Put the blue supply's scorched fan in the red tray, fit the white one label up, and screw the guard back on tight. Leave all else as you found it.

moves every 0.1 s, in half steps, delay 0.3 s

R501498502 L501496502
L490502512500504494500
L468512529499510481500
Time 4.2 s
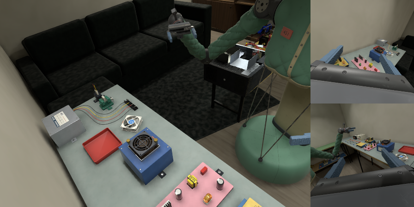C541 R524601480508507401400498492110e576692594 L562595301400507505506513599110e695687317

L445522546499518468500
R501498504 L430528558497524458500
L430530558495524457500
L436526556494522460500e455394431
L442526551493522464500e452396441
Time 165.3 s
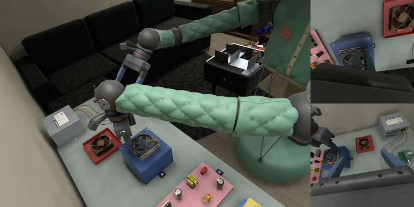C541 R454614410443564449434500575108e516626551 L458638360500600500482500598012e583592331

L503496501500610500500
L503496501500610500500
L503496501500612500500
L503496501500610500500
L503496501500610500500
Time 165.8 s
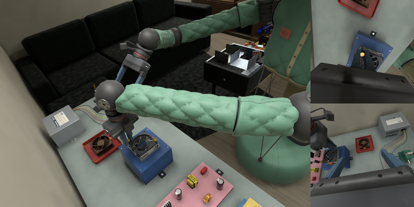C541 R454614410443564449434500575108e516626551 L458639360500600500567500574012e583592331

L503496501500612500500
L503496501500612500500
L503496501500612500500
L503496501500610500500
L503496501500610500500
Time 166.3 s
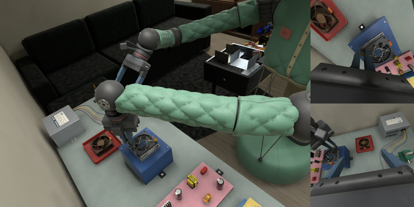C541 R454614410443564449434500575108e516626551 L458639360500600500598500482012e583591331

L503496501500610500500
L503496501500604500510
L503496501500564500500
L503496501500526500500
hold
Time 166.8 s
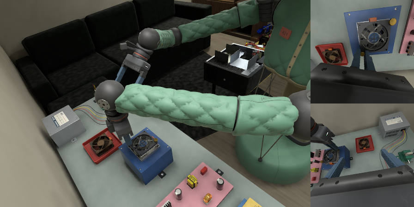C541 R454614410443564449434500575108e516626551 L458639360500600500526500403012e582591331

hold
hold
L504498499500454500500
L504498499500412500500
L503496501500394500500
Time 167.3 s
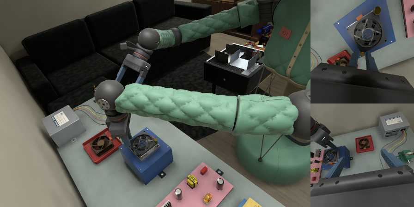C541 R454614410443564449434500575108e516626551 L458638360500600500496500400022e582591331

L503496501500392500500
L503496501498394501500
L503498501498392501500
L503496501501394502500
Re500508489 L502498499501394502500e487504518
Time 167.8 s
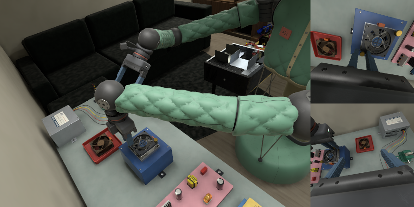C541 R454614410443564449434500575108e517626551 L458639360500600500562500421022e582591331

L504498499500392500500
L503496501500392500500
L503496501500392500500
L503496501500394500500
L503496501500392500500
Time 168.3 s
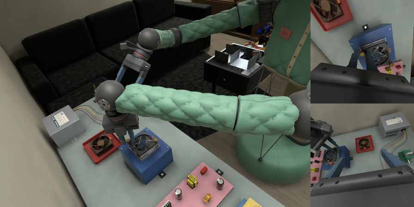C541 R454614410443564449434500575108e517626551 L458639360500600500598500519022e583591331

L503496501501392502500
L503496501501392502500
L502496499500392500500
L503498501500392500500
L503498501500390500500
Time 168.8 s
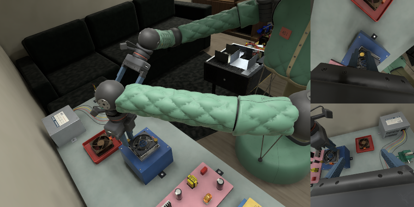C541 R454614410443564449434500575108e517626551 L458639360500600500539500592022e583591331

L504496499500392500500
L503496501500394500500
L503498501500392500500
L503498501500392500500
L502496499500392500500
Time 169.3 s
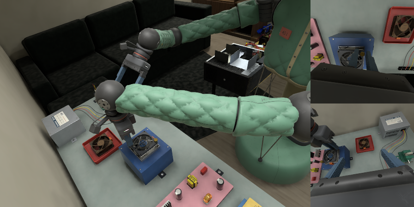C541 R454614410443564449434500575108e517626551 L458638360500600500444500583022e583592331

L503496501500392500500
L503498501500392500500
L504498500500394500500
L504496500500394500500
L503496501500400500500
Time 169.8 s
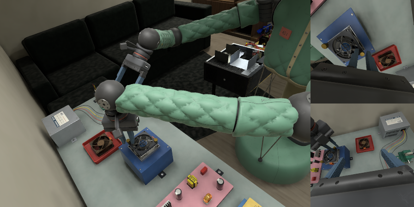C541 R454614410443564449434500575108e517626551 L458639360500600500400500499022e583592331

L503496501500436500500
hold
L502498499500496500500
L503498501500500500478
hold
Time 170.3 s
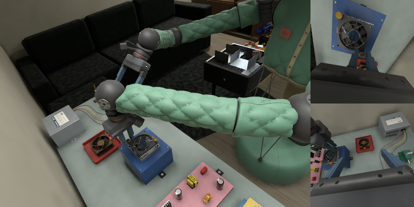C541 R454614410443564449434500575108e517626551 L458639360500600500429500430022e582593331

hold
L503496501
L503496501500508500500
L503496501500544500500
L503496501500582500500
L503496501500602500500
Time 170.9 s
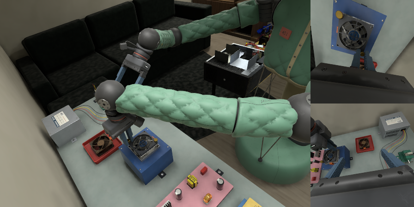C541 R454614410443564449434500575108e517626551 L458639360500600500429500429012e582593331

L503496501500608500500
L503496501500608500500
L503496501500608500500
L503496501500608500500
L504496500500606500500
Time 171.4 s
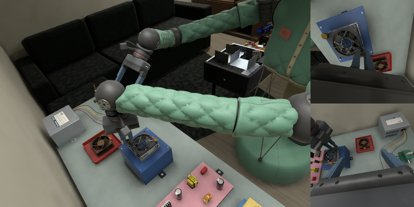C541 R454614410443564449434500575108e517626551 L458639360500600500402500482012e583593331

L504496500500608500500
L504496500500606500500
L503496501500606500500
L503496501500608500500
L504496500500608500500
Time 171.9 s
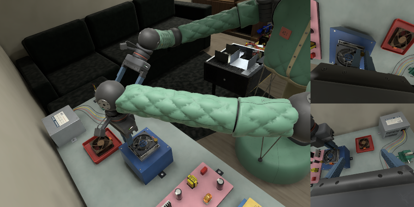C541 R454614410443564449434500575108e517626551 L458639360500600500438500578012e583592331

L504496500498608501500
L504496500498608501500
L504496500500606500500
L504496500500606500500
L504496500500608500500
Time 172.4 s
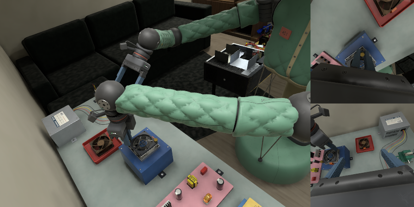C541 R454614410443564449434500575108e517626551 L458639360500600500531500595012e583592331

L504496500500606500500
L504496500500608500500
L503496501500610500500
L503496501499606498500
L503496501500590500500
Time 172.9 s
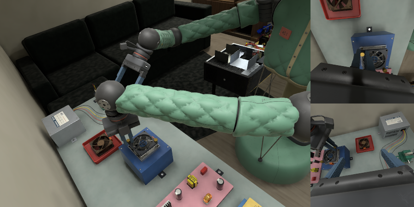C541 R454614410443564449434500575108e517626551 L458639360500600500593500538012e583592331

L503496501500580500500
L504496500500572500500
L504496500500564500500
L502496499500540500500
L502496499500516500500
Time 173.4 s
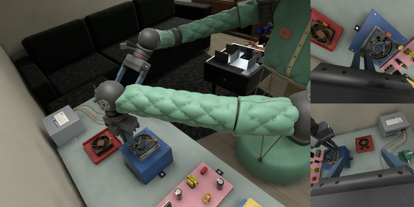C541 R454614410443564449434500575108e517626551 L458639360500600500583500444012e583591331

hold
hold
L503496501500526500500
L503496501500550500500
L503496501498562501500
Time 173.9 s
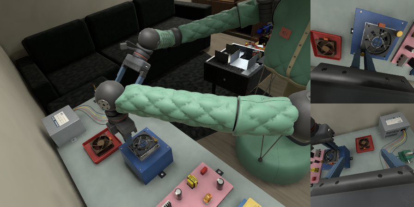C541 R454614410443564449434500575108e517626551 L458639360500600500563500422012e582591331

L503496501500558500510
L503496501500536500500
hold
hold
L504492499
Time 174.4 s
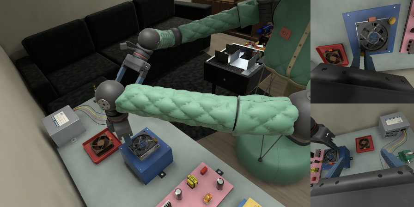C541 R454614410443564449434500575108e517626551 L458639360500600500528500404012e582591331

L506468500500494500500
L511442500502482499509
L527440503502450495500
L544458505505418490508
L549472505507402491500
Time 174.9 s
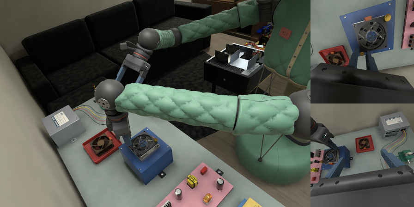C541 R454614410443564449434500575108e517626551 L458638360500600500523500403023e583590331

L548478503510400492508e519504478
L547480506512400493500e524484474
L547476506512398493508e535480468
L545476507514398497500e539496462
L545476507515396499510e544506458
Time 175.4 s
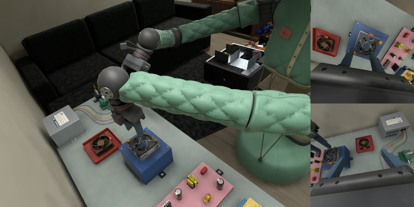C541 R454614410443564449434500575108e517626551 L468627361504600507581501441048e588587325

L544482505516400503500e550510456
L544480505517402506511
L551478505521404511500
L555476505524408519513
L561478503525414527500
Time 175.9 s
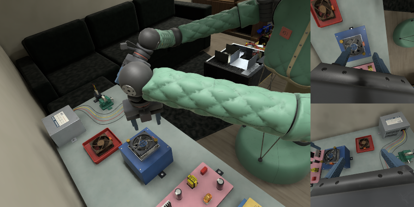C541 R454614410443564449434500575108e517626551 L480621362493598519595501530066e603583311

L563478504524422536511
L561480503518430538500
L556480501514438537506
L547482500508448533500
L538486499506456528504e534510487
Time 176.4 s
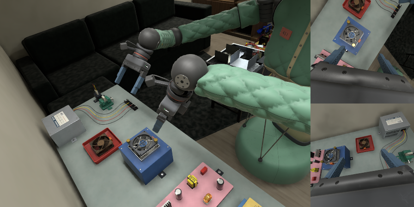C541 R455614410443564449434500575108e516626551 L494616363456588520543501590101e630585294

L530488500502466523500e521504492
L523490498499476515500e507504497
L515492501499486509500e496510501
L507494502e491508503
L503496501500498500500
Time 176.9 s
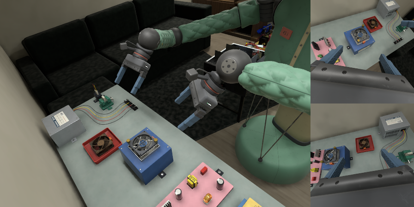C541 R454614410443564449434500575108e517626551 L506613362428570499498500600110e646587288

hold
hold
hold
hold
hold
